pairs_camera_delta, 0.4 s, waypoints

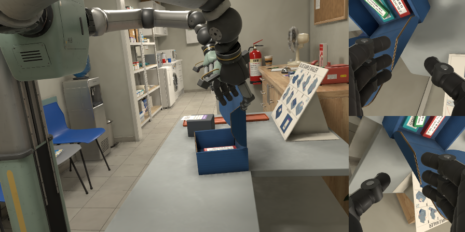R 169 -43 810, 25 68 69, -55 -49 68, 38, tips 0 -30 144, 23 25 147, 0 26 146, -23 26 147. L 182 -119 1151, 21 92 -34, 63 14 77, 39, tips 0 31 145, 23 -28 147, 0 -26 146, -23 -26 146. Base. Camera 393, -10 -97 -22

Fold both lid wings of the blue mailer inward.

R: position x=+16 y=+27 z=-20 rotation rx=+9.8 ry=-20.5 rz=-25.5 grip=-1 thumb thumb_x=+0 thumb_y=+2 thumb_z=+0 index index_x=+0 index_y=+1 index_z=+0 middle middle_x=+0 middle_y=+0 middle_z=+1 ring ring_x=+0 ring_y=-1 ring_z=+0 | L: position x=+19 y=+14 z=+27 rotation rx=-11.4 ry=+29.7 rz=-12.7 grip=-2 thumb thumb_x=+0 thumb_y=-3 thumb_z=+0 index index_x=+0 index_y=+2 index_z=+0 middle middle_x=+0 middle_y=-1 middle_z=+0 ring ring_x=+0 ring_y=+0 ring_z=+1 | base forward=+0 left=+0 turn_left=+0.0
